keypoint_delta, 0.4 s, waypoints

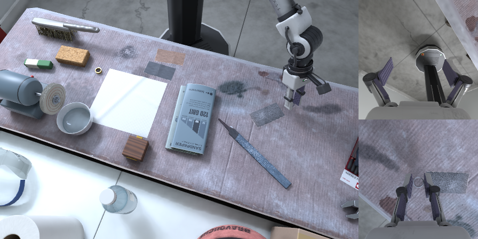R 366 712 353, 19 91 -36, -88 0 -48, 23. L 608 488 620, 0 100 0, -89 0 -45, 96. Camera 1664, -1 92 38, 100 1 0

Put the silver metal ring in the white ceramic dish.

R451461497489501496500502507 L500500500500500501500500500
